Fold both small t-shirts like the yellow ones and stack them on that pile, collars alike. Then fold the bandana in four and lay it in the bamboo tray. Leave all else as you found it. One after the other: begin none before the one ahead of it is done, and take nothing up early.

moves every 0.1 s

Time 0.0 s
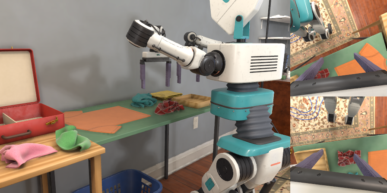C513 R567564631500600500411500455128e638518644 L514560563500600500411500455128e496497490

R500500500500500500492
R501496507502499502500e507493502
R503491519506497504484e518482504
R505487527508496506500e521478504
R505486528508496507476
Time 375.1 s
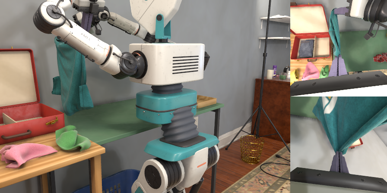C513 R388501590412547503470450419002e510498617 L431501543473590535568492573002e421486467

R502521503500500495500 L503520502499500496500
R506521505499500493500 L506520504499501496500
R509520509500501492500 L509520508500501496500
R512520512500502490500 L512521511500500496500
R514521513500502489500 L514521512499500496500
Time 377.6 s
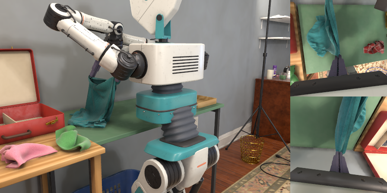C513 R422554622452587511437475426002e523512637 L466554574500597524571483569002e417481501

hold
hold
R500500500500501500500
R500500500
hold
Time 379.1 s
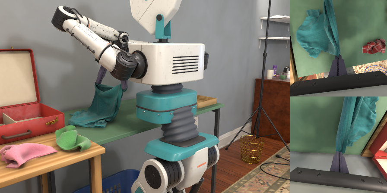C513 R430565629460591512433480428002e528516641 L474565581503598521571483568002e420482517

R508511507500501498500 L508511507
R507511507500500498500 L508511507500500499500
R507511507499500498500 L508511507500500498500
R508511508499501498500 L508511507499501499500
R508511508500501498500 L508511507499501499500
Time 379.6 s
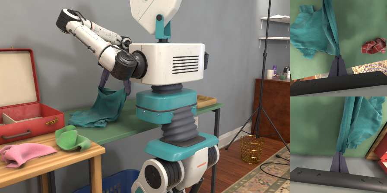C513 R433571633464592511432482429002e531519643 L478571585505598520572483568002e421484524

R508511507500501498500 L508511508
R508511507500501498500 L508511507500500499500
R508511508500501498500 L508511507499500499500
R508512508500500498500 L508511508499501499500e507502514
R511515510500500497500 L511515511499501499500
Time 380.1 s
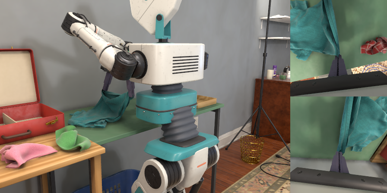C513 R438578638467594512430484430002e533522645 L483578590507598517572483567002e424485532

R515519513500501496500 L514519513499501499500
R516521515500501496500 L516520514499500498500
R515520515500501497500 L516520514499500498500
R515519514500501497500 L515519514
R515518515500501497500 L515518514500501499500
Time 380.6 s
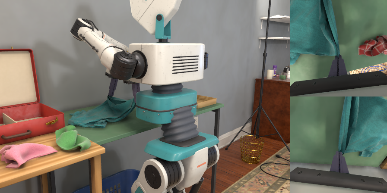C513 R446587644473596512428488431002e539526648 L490588596509598515572483567002e430491545

R515518515500500497500 L515517514499500499500
R515517514500500498500 L515517514499500499500
R514516514500500498500 L515516514
R514516514499500498500 L515516513500500499500
R515516513499500498500 L514515513500500498500
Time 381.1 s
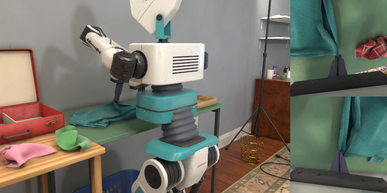C513 R455598653478597511428491431002e545530650 L499598605511599513572484567002e438498556

R515515514500501498500 L515515513
R514514513500500498500 L515514513500500499500
R513513513500500498500 L514512513
R508507508 L508507508
L502502503500500500500
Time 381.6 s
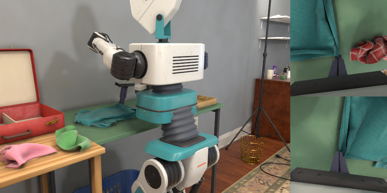C513 R461605659481598511427493432002e549533651 L506604611512599512572483567002e444505562

hold
R500500500
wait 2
L500500499
L500501500
R500503501 L501503501
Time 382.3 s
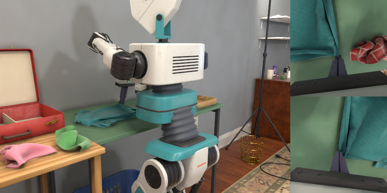C513 R462605659481598511427493432002e549533651 L506605611512599512572483567002e444505562

R500505502 L502505501500500499500
R501507503 L502506501
R501506503499500500514 L502506501500501499514
R502504504499500500507 L502504502500501500507
R503502504500500500516 L502502503500500500516
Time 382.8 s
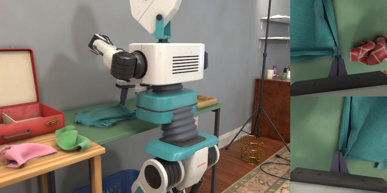C513 R462608661481598510427493432006e550534651 L507607612513598512573483567002e445507564

R504502504 L503501502
R504502504 L504500502
R504500505 L503497502
R504498505 L502495502
R505496505 L501494502
